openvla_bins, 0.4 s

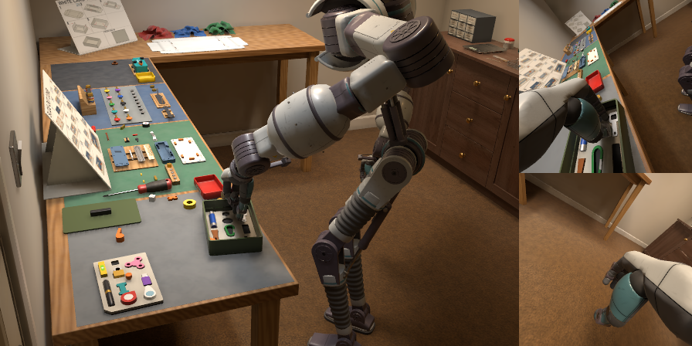R 475 45 2499, -2 89 46, -8 -46 88, 60, tips 21 18 153, 30 98 155, 6 98 154. L -60 103 1549, -3 89 45, 45 41 -79, 1, tips 21 -43 153, 24 -74 155, 9 -54 93. Base. Camera 1676, 2 -89 -45

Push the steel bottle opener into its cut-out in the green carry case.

128 128 128 128 128 128 129 128 128 128 128 128 128 128 128 128 130 129 127 128 128 128 3 129 128 127 128 128 128 128 128 128 128 128 128
